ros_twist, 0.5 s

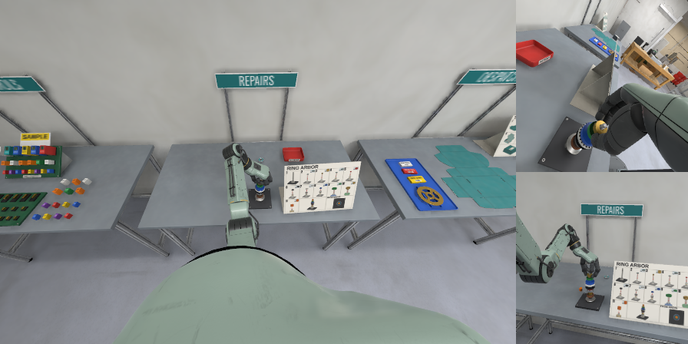R 625 -207 190, 1 0 -100, -38 -92 0, 27, tips 20 33 149, 31 79 150, 8 79 149, -14 48 79. Base. Head -18 51. Camera 103 -24 954, 60 -20 -78, -31 -95 0

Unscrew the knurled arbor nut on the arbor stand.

twist: {linear: {x: 0.000, y: 0.001, z: 0.001}, angular: {x: 0.00, y: 0.00, z: -0.10}}
gripper: {position: 0.022}
thumb: {thumb_x: 0.000, thumb_y: 0.001, thumb_z: -0.001}
index: {index_x: 0.000, index_y: -0.012, index_z: 0.000}
middle: {middle_x: 0.000, middle_y: -0.003, middle_z: 0.000}
ring: {ring_x: 0.000, ring_y: 0.000, ring_z: 0.000}
cmd_vel: {linear: {x: 0.000, y: 0.000}, angular: {z: 0.000}}
head: {pan: 0.00, tilt: 0.00}
